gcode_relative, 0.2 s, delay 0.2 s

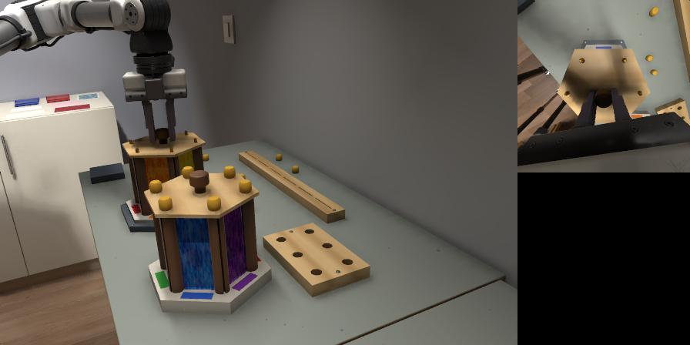R 599 51 162, -1 0 -100, 99 -16 -1, 27. Base. Camera 551 -798 388, 25 90 -35, 96 -29 -5

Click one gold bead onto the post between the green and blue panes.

G91 G1 X0.0 Y0.0 Z0.0 A0.0 B0.0 C0.0 S44.3
